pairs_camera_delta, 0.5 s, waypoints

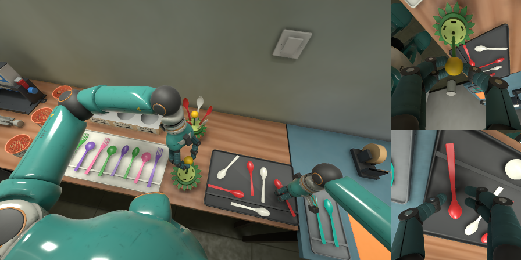R 361 259 692, -6 55 84, -97 15 -17, 30, tips 0 -25 145, 12 23 146, -12 23 146. L -21 97 571, 21 71 68, 70 -59 40, 20, tips 0 18 145, 12 -21 146, -12 -18 146. Base. Camera 1588, 5 -54 -84

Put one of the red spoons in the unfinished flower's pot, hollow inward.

R: position x=+0 y=+0 z=+0 rotation rx=+0.0 ry=+0.1 rz=+0.0 grip=+1 thumb thumb_x=+0 thumb_y=+0 thumb_z=+0 index index_x=+0 index_y=+0 index_z=+0 middle middle_x=+0 middle_y=+0 middle_z=+0 | L: position x=-6 y=+6 z=+8 rotation rx=+0.9 ry=+1.7 rz=-1.0 grip=-15 thumb thumb_x=+0 thumb_y=-32 thumb_z=-18 index index_x=+0 index_y=+27 index_z=-12 middle middle_x=+0 middle_y=+25 middle_z=-11 | base forward=+0 left=+0 turn_left=+0.0
